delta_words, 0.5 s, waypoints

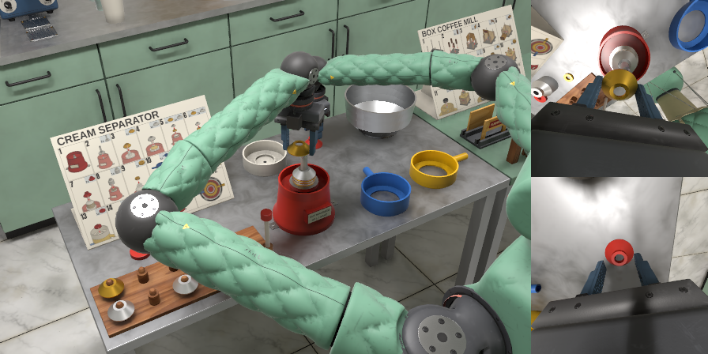R 117 995 1555, 0 100 0, -52 0 86, 50. L 57 815 1200, 0 100 0, 92 0 -38, 58. Base. Camera 1046, -2 60 80, 100 3 0

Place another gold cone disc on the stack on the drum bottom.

R right 0 L right 13 down 15 away 11 tipaway 0 close 10 B500500500
